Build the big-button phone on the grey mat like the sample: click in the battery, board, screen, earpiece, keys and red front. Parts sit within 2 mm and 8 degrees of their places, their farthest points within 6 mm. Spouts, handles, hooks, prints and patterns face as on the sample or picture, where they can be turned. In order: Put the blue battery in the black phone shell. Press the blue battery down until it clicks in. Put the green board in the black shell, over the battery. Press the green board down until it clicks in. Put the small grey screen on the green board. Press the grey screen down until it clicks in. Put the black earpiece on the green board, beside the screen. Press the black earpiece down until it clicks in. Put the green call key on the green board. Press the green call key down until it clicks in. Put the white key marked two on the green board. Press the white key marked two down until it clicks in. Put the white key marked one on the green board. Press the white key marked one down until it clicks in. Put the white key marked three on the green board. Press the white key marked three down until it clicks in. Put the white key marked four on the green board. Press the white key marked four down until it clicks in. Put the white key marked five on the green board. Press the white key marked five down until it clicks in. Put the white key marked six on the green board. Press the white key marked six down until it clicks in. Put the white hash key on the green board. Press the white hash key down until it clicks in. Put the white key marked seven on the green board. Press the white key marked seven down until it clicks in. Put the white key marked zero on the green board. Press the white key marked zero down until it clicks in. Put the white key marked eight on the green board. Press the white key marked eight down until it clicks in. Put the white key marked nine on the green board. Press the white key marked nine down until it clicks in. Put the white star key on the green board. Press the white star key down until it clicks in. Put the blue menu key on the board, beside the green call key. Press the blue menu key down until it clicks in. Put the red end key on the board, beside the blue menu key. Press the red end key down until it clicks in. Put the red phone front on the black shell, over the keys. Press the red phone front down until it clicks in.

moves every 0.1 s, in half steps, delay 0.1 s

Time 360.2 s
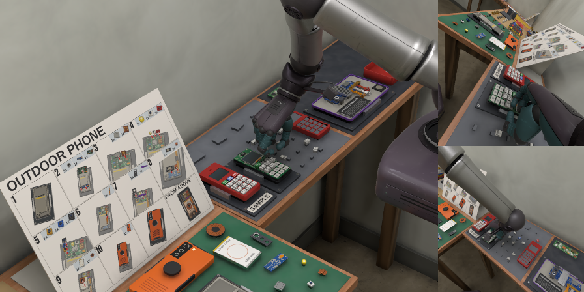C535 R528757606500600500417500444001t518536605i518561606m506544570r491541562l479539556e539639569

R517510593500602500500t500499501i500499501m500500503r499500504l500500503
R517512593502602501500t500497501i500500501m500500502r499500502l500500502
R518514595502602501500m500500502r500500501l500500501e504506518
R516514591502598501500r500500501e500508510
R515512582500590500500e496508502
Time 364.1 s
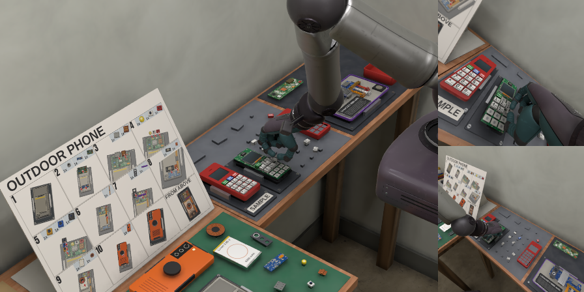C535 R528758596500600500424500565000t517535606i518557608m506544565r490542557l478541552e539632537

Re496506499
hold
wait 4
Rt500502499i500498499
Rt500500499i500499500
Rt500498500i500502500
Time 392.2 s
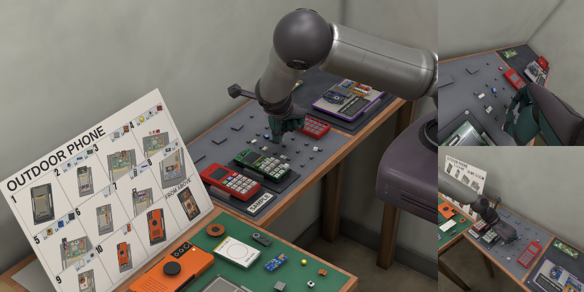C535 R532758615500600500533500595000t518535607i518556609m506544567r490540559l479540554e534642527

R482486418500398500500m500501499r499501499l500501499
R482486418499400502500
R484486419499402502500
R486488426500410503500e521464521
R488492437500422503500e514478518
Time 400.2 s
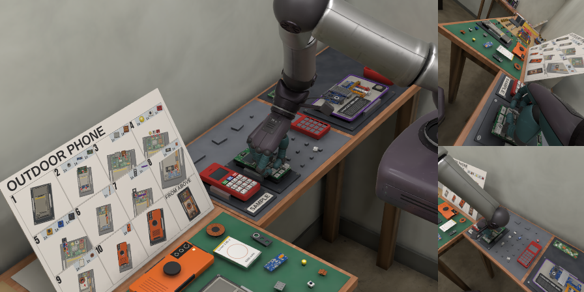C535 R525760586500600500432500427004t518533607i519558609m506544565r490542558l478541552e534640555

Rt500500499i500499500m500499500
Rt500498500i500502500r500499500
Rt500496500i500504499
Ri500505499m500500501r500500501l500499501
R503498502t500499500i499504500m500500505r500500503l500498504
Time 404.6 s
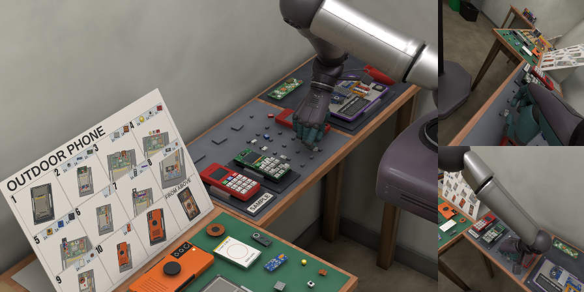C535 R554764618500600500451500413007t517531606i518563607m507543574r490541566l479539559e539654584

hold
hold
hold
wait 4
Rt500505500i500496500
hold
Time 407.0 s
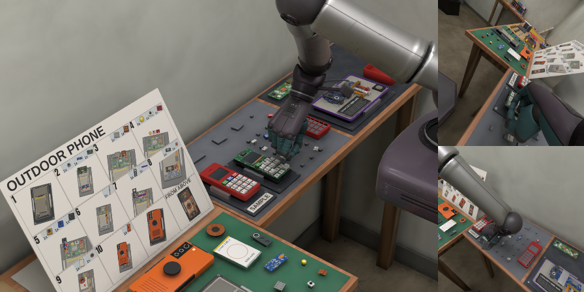C535 R535756593500600500437501422000t518540607i519552608m507543573r490541566l479539560e536639560

R470506460m500500497
R484516478500504500500t500502499m500500497r500500497l501500497
R493522490500502500500m500500497r499501498l501501498
R498520496m500501498r499501498
Rl500501499
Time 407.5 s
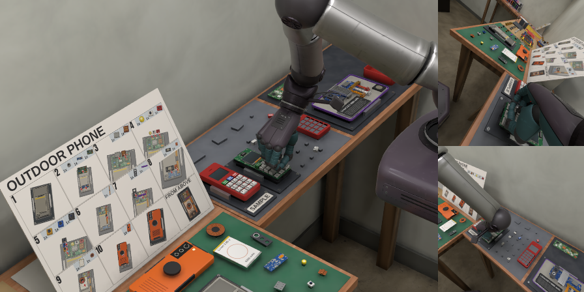C535 R530759587500600500435500424000t518540606i520551608m507543569r490541562l479540556e535639556

Rr500500499
Rt500502499i500498499
hold
Rm500500499
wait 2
R504490501500508500500t500501499i500500499m500500501
R504482501500522500500t500498499i500504499m499500502r500500502l500500501
R504482501499548502500t500494500i499508500m499501503l500500502
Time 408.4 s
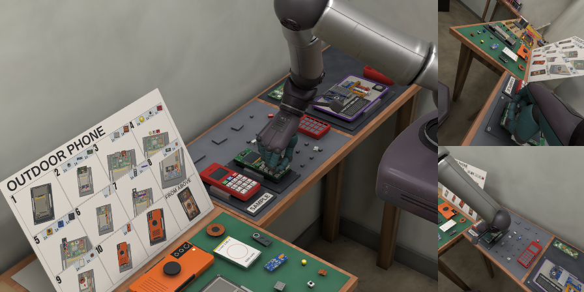C535 R530759588500600500434500425000t517540606i519551608m507544568r490541561l479540555e535640557

R506488502499574502500i499509500m500501503e514472488
R505494504499594502500m500500502r500500502l500500502e515472481
R505496504500602500500m500500502r500500502
R508496503499606502500r500500502
R508496503499606502500m500500502r500500502l500499501e513472454
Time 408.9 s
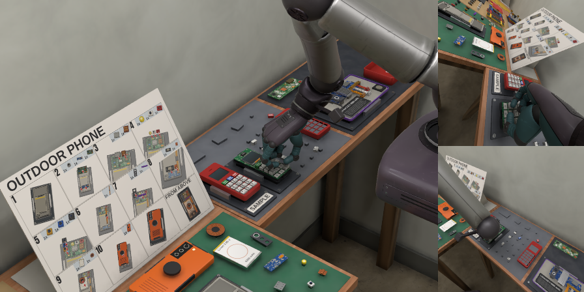C535 R530757588500600499403500478004t517534606i518561608m506545572r490541564l478540558e539632552

R509496502499604502500m500499501e508478440
R508498503499598502500m500499501r500499501e506484429
R507502500500584500500m500499501l501500501e504494432
R506508502500564500500
R504516501500540500500
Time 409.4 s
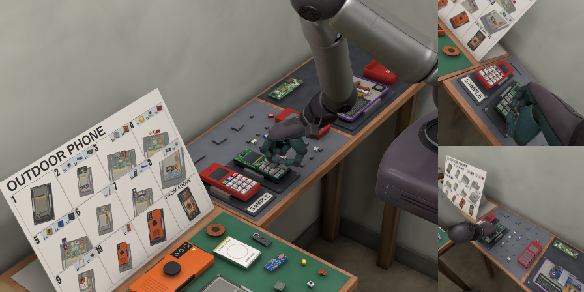C535 R531757589498600499410499544004t517534606i518561608m506544574r490540566l478539559e540629542

R503522502
R502518501
hold
hold
R503500500
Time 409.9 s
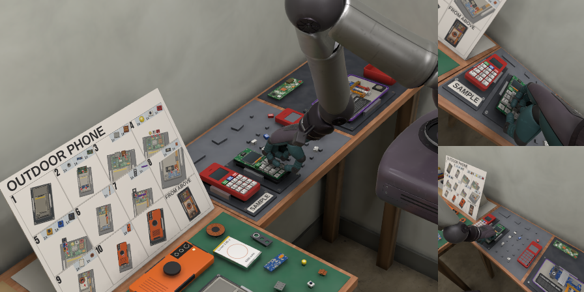C535 R532760589498600499419499559004t517534606i518561608m506543574r490540566l479539560e538632538

hold
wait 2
R500486500502492501500t500497500i499503500
R500476500502482501500
R496472499500456503500
R492476497499428502500i500501500e510486556
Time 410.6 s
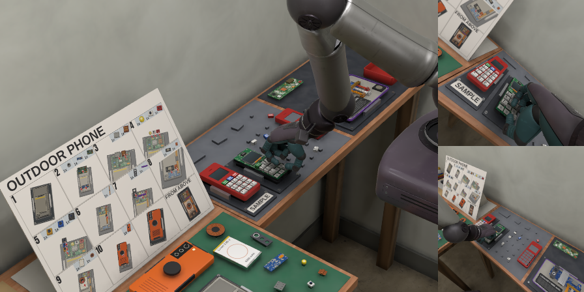C535 R531757588498600500413498550008t517531606i518564608m506543574r490540566l479539560e540630540

R488482496498408503500e504498566
R488486493498398503500e500508566
R488486493498394503500e498514559
R489486494498392503500e493518548
R489488494496394502500e489520534
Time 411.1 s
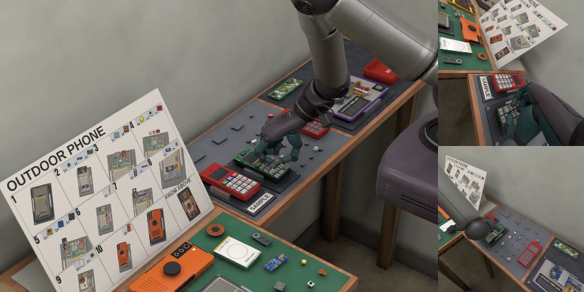C535 R527754587497600497403497477008t517531606i518564608m506543574r490540566l479539560e540631553

R489490494496400502500e486526527
R491494495497416500500e485528516
R495502496497436500500
R497512498497462500500
R501520498498482499500
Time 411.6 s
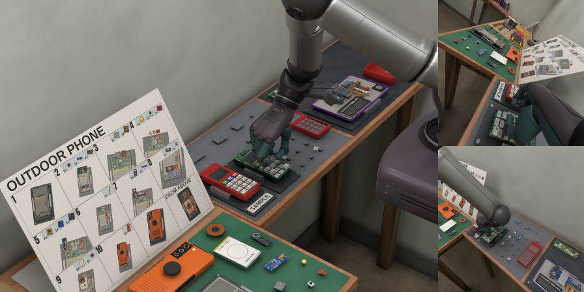C535 R525754586499600494431495427008t517531606i518564608m506543574r490540566l479539560e537636557

R503518500
hold
R502502501
hold
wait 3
R511498506500498503500
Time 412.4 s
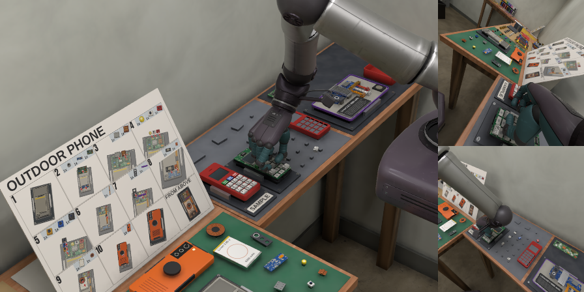C535 R525756586500600494433496426008t517531606i518564608m506543574r490540566l479539560e536638557

R521498511499498504500
R535498520498496506500
R543500526495494506500
R540500523
R529502518496496505500
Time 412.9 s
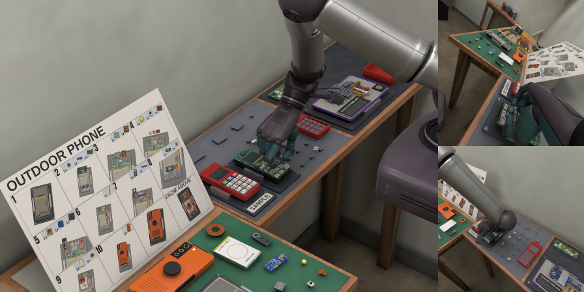C535 R531756589497600492436492424008t517531606i518564608m506543574r490540566l479539560e537639562

R517508508
R509516505
R504520501
R503518500
R503512500
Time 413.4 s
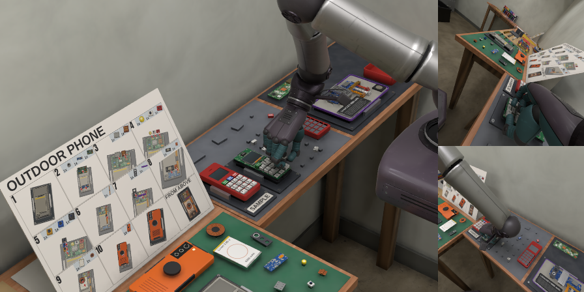C535 R533759591495599491437490423008t517531606i518564608m506543574r490540566l479539560e537642567

hold
hold
hold
Rt500505500i500496500
hold
hold
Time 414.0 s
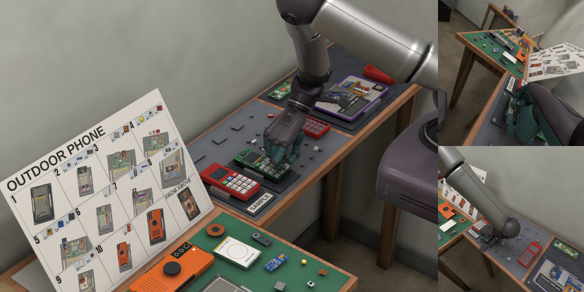C535 R533760591495599491437490423005t517533606i518563608m506543574r490540566l479539560e536643567

Rt500497500i500496500
Rt500497500i500496500
Ri500496500
Ri500496500
Ri500496500
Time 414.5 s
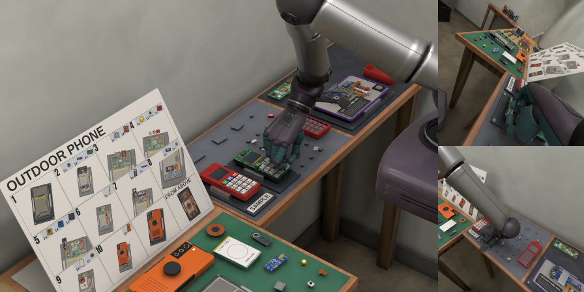C535 R533760591495599491437490423004t517531607i518557608m506543574r490540566l479539560e536643567

Ri500496500
Rt500501499i500500499
Rt501504498i501498498m500500498r500500498l500500499
Rt501505498i501498498m500500497r500500497l500500497
Rm500500497r500500497
Rt500503501i500499501m500500502r500500502l500499501
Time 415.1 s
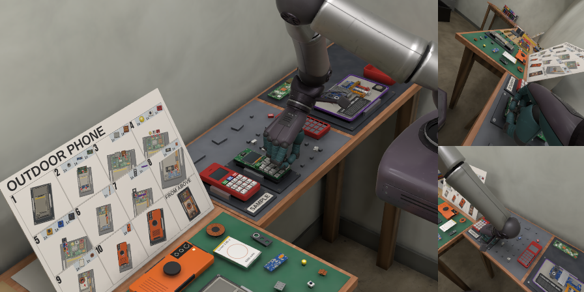C535 R533760591496599491437490423000t518535605i520553606m506543572r490540564l479540558e536643567

Rt499503502
Rt499504501
Rt500504501
R501488498t500504500
R498476496t500504500i500499500
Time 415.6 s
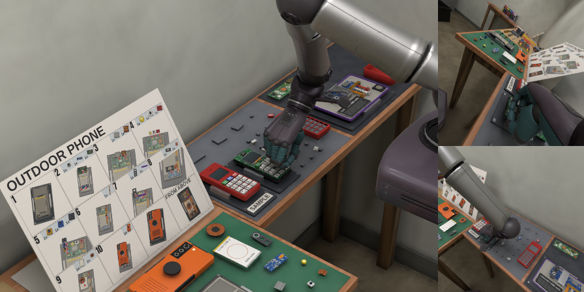C535 R533760591496599491437490423000t518540606i519553608m506543574r490540566l478539559e536642567

R496474492502502501500t500501499i500498499m500500499r500500499
R493482487t500501499i500497499m500500497r500500497l501501498
R488494483503502502500
R486504482503502502500i500497499m500500497r500500497l501500497
R493514487m500500497r500501497l500500498
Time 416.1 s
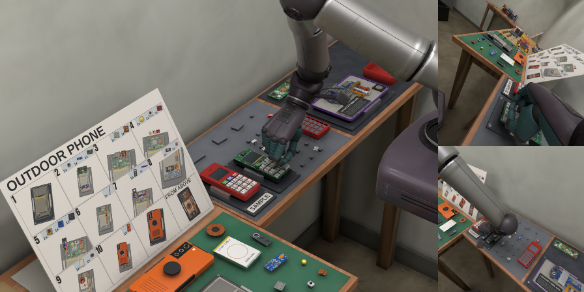C535 R532756589495600492436491424000t517540606i519552608m506543572r490540564l479539558e537639564

R498518493l500501498
R501514498m500500498
hold
hold
Rr500500499
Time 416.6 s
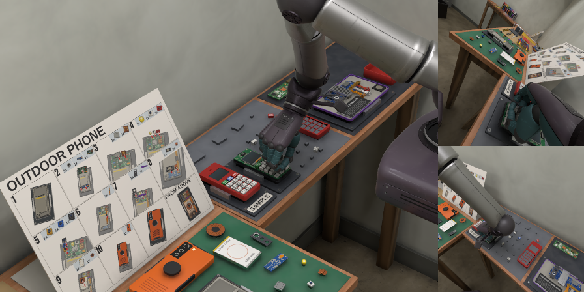C535 R530759587494600493435491424000t517540606i519551608m507543569r490541561l479540555e536640564

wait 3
R503490500501510498500i500499499e500494490
R503482500501522498500t501499499i500503499m500500502r500500502l500500502e507482485
R503482500501550498500t500496500i499507500r500499505l500498503e511474483
R504488501502576497500t500495500i499508500m500500502
R505494504504594495500m500500502r500500502l500499503
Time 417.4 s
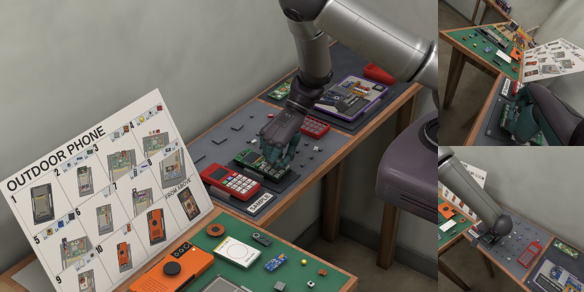C535 R530757587494600494426492433000t518539606i519554607m507543570r490541563l479540557e537638562

R506496502502602494500m500500502r500500501
R506498502500606493500m500500502e514466453
R506498502499606494500m500500502
R505498504499606494500
R505498504499600494500e510476422
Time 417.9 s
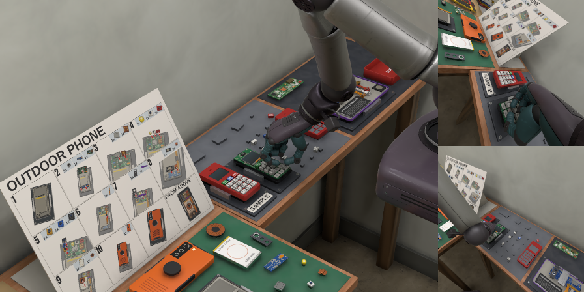C535 R531757588497600499400497502002t517535606i518560608m507543573r490540566l478539560e541630554

R506502502498586496500
R504508501498566496500
R504516501500540497500
R502522501
R502518501
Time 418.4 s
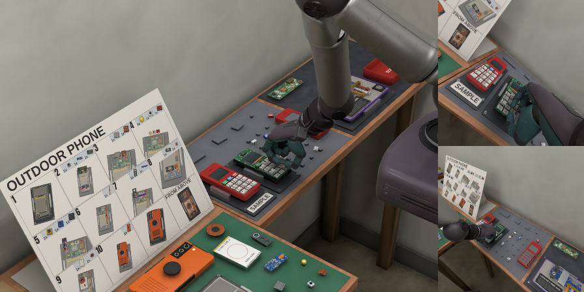C535 R532758589500600498419501558002t517535606i518560608m507543574r490540566l478539560e542627541

hold
hold
hold
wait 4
R503486500t500496500i499504500
R501472498499492502500
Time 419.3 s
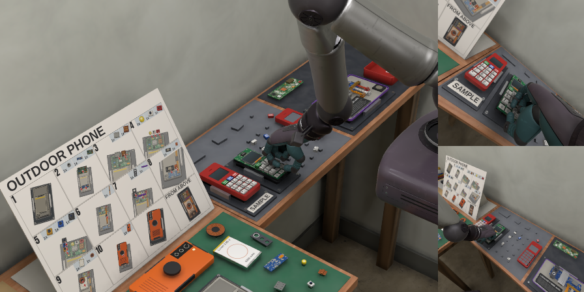C535 R532760589500600499420501560002t517535606i518561608m507543574r490540566l478539560e540629540

R498470499499468502500e522470524
R494476498499442502500i500501500
R491486495499422502500
R489492494499410502500
R490496493497406500500i500499500e500508563
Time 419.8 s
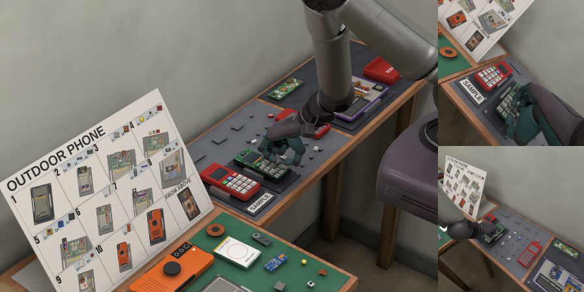C535 R530756588500600498406500535008t517531606i518564608m507543574r490540566l478539560e543625547

R490496493497404500500e494516551
R490496493496404499500e491522538
R490496493496404499500e487526530
R490498493496408499500e484528521
R492498494496416499500
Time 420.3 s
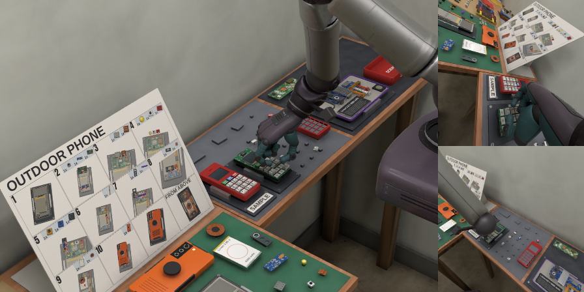C535 R527755586502600497409500458008t517531606i518564608m507543574r490540566l478539560e542629558

R494504495498432499500
R497510498498450499500
R500518497500472500500
R501522498
R501516498
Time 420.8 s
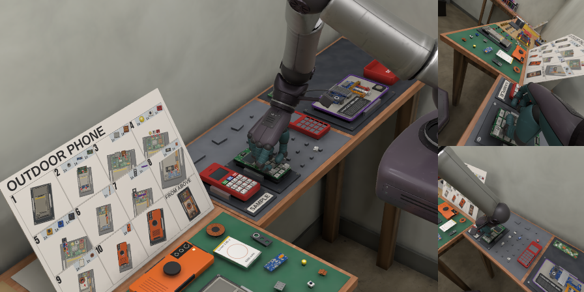C535 R525757585504600497434500424008t517531606i518564608m507543574r490540566l478539560e539635560

hold
R502500501500500500500
hold
hold
hold
